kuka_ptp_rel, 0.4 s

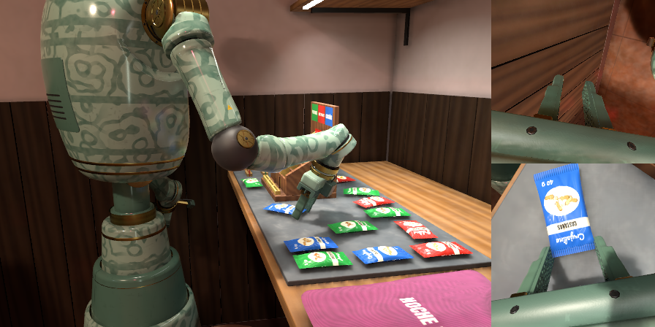R joints 0 31 5 93 97 -122 -65, 317 -349 828, -12 41 -91, 96 28 0, 53. L joints 5 16 -67 69 17 -103 65, 205 230 646, 16 58 -80, -57 -61 -56, 26. Torso joints 424. Base. Camera -414 -1008 1179, 62 75 -22, 77 -64 -2

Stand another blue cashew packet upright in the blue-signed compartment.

R: PTP_REL {A1 -0.47, A2 0.24, A3 0.15, A4 1.38, A5 -0.09, A6 0.07, A7 0.32}
R: GRIP(51.4)
